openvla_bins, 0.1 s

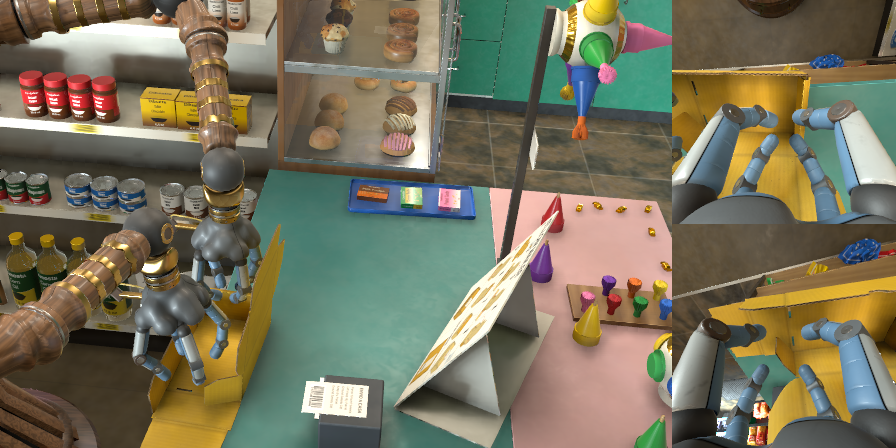R -268 251 1472, 15 84 52, 89 -35 31, 75, tips 0 -48 179, 47 0 179, 0 47 179, -47 0 179. L -218 134 1636, -4 83 55, -58 -47 67, 36, tips 0 30 176, 25 0 174, 0 -25 174, -25 0 174. Base. Camera 1140, 3 -83 -56

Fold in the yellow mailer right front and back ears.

122 132 123 135 125 126 99 128 128 128 128 128 128 128 128 128 128 128 128 127 139 124 128 128 127 73 128 128 128 128 128 128 128 128 128 128 128 128 128 128 128
